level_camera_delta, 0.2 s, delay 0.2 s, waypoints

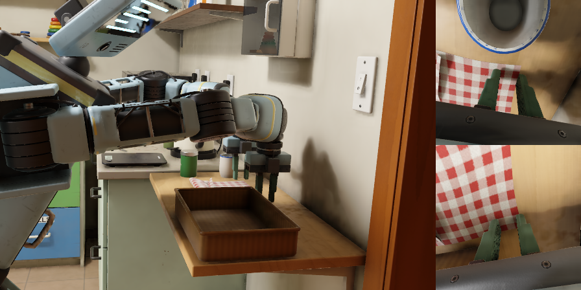R 143 360 1224, -1 100 -1, 97 1 24, 24. L 89 357 1443, 1 100 0, 97 -1 24, 24. Base. Camera 381, 1 18 98, 100 -5 0

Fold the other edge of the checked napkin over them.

R500513500500500499500 L499513500500500500501 B500500500
